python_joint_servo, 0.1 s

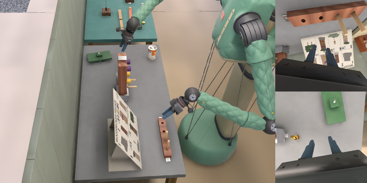R joints 60 49 -78 108 52 -70 48, 778 -210 144, 36 9 -93, 23 -97 0, 46. L joints -23 35 9 134 12 -67 3, 553 455 149, 73 17 -67, 13 92 38, 31. Torso joints 850. Camera 856 1574 1527, -8 -69 -72, -100 8 4
right.servo_j([1.046, 0.857, -1.365, 1.878, 0.910, -1.218, 0.832])
right.gripper.move(0.046)
left.servo_j([-0.393, 0.611, 0.150, 2.343, 0.210, -1.166, 0.052])
left.gripper.move(0.031)
torso.move(0.850)

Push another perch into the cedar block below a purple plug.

left.servo_j([-0.373, 0.627, 0.225, 2.325, 0.340, -1.301, 0.102])
